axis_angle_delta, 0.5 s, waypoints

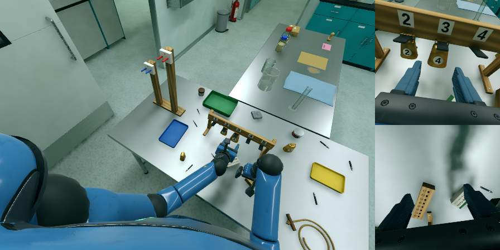R 377 -204 161, 8 1 -100, 20 98 2, 94. L 573 -124 116, 85 -30 -44, -34 -94 0, 59. Base. Camera 101 16 900, 56 13 -82, 22 -98 0

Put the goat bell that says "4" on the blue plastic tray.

right position: 0.0 0.0 0.0
left position: 5.9 -2.2 -1.7; rotation: 0.30 0.95 -0.04 11.0
base: 0.0 0.0 0.0
